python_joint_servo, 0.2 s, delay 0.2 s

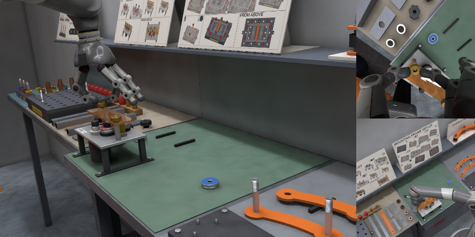R joints 5 22 25 83 -40 93 64, 611 114 141, 1 -5 -100, 33 -94 6, 19, tips 0 -23 158, 30 110 168, 0 19 160, -30 115 165. Torso joints 593. Base. Camera -132 -748 388, 76 60 -27, 60 -80 -9
arm.servo_j([0.091, 0.376, 0.433, 1.443, -0.702, 1.628, 1.109])
arm.gripper.move(0.019)
arm.move_thumb(0.000, -0.023, 0.158)
arm.move_index(0.030, 0.110, 0.168)
arm.move_middle(0.000, 0.019, 0.160)
arm.move_ring(-0.030, 0.115, 0.165)
torso.move(0.593)
base.move(0.000, 0.000, 0.000)

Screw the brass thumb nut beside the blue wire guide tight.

arm.servo_j([-0.016, 0.392, 0.285, 1.402, -0.662, 1.689, 1.871])
arm.gripper.move(0.004)
arm.move_thumb(0.000, -0.013, 0.153)
arm.move_index(0.030, 0.106, 0.171)
arm.move_middle(0.000, 0.003, 0.152)
arm.move_ring(-0.030, 0.106, 0.171)
